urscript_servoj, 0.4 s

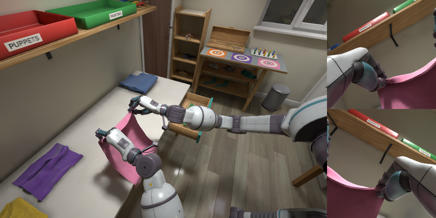R joints 48 34 -27 112 -17 -40 58, 846 -187 1062, 82 11 -56, 57 -2 82, 0, tips 22 45 155, 31 63 155, 7 64 154. L joints 51 17 -34 109 -25 -46 52, 848 27 1061, 81 -12 -57, -57 0 -82, 4, tips 22 -49 154, 31 -66 156, 6 -79 151. Torso joints 480. Base. Camera 462 324 1649, 26 -68 -68, -92 -39 4
servoj([0.8358, 0.5894, -0.4762, 1.9564, -0.2898, -0.6899, 1.0062]) # right
rq_move(255) # right
set_thumb([0.022, 0.045, 0.155]) # right
set_index([0.031, 0.063, 0.155]) # right
set_middle([0.007, 0.064, 0.154]) # right
servoj([0.8964, 0.3045, -0.5886, 1.9034, -0.4399, -0.8051, 0.9033]) # left
rq_move(247) # left
set_thumb([0.022, -0.049, 0.154]) # left
set_index([0.031, -0.066, 0.156]) # left
set_middle([0.006, -0.079, 0.151]) # left
set_torso([0.480])
set_base([0.000, 0.000, 0.0000])

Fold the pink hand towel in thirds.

servoj([0.9146, 0.5448, -0.5288, 1.7614, -0.2645, -0.6200, 1.0053]) # right
set_thumb([0.026, 0.087, 0.135]) # right
set_index([0.028, 0.036, 0.142]) # right
set_middle([0.007, 0.051, 0.148]) # right
servoj([0.9497, 0.2685, -0.5913, 1.7086, -0.4183, -0.7240, 0.9289]) # left
rq_move(255) # left
set_thumb([0.026, -0.086, 0.135]) # left
set_index([0.028, -0.036, 0.141]) # left
